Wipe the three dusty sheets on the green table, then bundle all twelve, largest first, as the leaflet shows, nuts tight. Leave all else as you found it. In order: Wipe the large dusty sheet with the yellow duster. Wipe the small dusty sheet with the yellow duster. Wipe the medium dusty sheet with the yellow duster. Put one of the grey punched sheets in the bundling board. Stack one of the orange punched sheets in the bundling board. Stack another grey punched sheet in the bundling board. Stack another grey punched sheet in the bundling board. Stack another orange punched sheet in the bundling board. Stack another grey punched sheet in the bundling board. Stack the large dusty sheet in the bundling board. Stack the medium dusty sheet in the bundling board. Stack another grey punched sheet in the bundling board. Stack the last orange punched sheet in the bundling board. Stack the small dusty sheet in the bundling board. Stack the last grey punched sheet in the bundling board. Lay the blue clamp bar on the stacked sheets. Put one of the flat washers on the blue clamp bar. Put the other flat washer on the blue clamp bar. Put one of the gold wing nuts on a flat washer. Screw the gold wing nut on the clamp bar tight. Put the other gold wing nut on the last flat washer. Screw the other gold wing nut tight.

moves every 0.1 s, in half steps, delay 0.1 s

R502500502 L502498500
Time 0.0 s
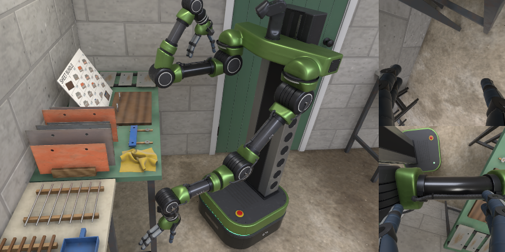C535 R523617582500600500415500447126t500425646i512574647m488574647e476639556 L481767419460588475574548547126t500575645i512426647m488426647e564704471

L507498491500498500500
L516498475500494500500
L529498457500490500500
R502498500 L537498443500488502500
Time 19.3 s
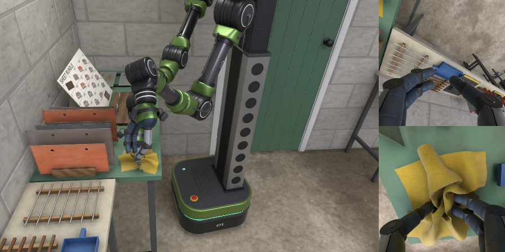C535 R459695469500600500498500600029t500479645i512528646m488522646e491619564 L468635407476592469562490422024t500521646i512480646m488480646e516639489

Rt500505500i500496501m500495500
Rt500505500m500495500
Rt500505500i500496500m500495500
Rt500505500i500495500m500495500
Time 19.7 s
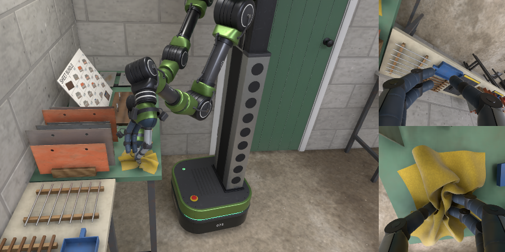C535 R459695469500600500498500600019t500484645i512525646m488516647e491619564 L468635407476592469562490422024t500521646i512480646m488480646e516639489

Rt500505500m500495500
Rt500504500i500496500m500495500
Rt500504500i500496500m500495500
Rt500504500m500495500
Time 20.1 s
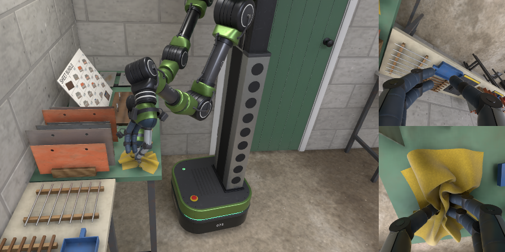C535 R459695469500600500498500600008t500490645i512520646m488511647e491619564 L468635407476592469562490422024t500521646i512480646m488480646e516639489

Rt500504500i500497501m500495500
Rt500504500i500497501m500495500
Rt500504500i500496501m500495500
Rt500505500i500495500m500494500
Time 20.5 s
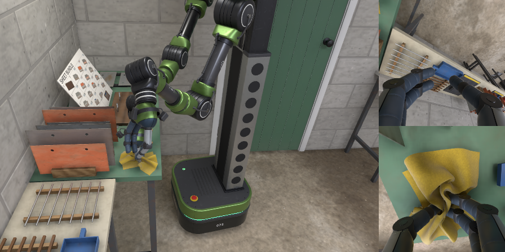C535 R459695469500600500498500600002t500493646i512517647m488508647e491619564 L468635407476592469562490422024t500521646i512480646m488480646e516639489

Rt500501500i500495500m500499499
Ri500494500
Ri500494500
Ri500494499
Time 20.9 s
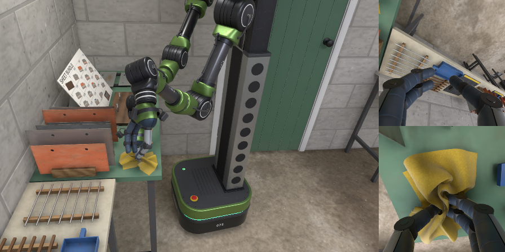C535 R459695469500600500498500600000t500493646i512512647m488509647e491619564 L468635407476592469562490422024t500521646i512480646m488480646e516639489

Ri500494499
Rt500507497i500495498m500494498
Rt500520489i500485493m500484492
Rt500530479i500476487m500475486
